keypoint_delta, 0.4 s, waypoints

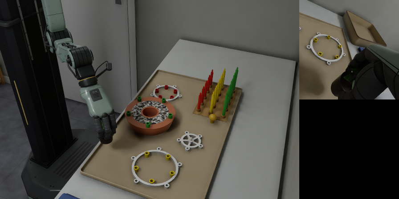R -159 779 860, -1 100 0, 49 0 -87, 49, tips 20 22 148, 28 89 150, 5 90 150, -16 84 145. Base. Camera 907, 0 60 80, 100 0 0

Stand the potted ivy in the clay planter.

R600476612494500471504499516t501509499i500493499m500497499r500500500 B500500500
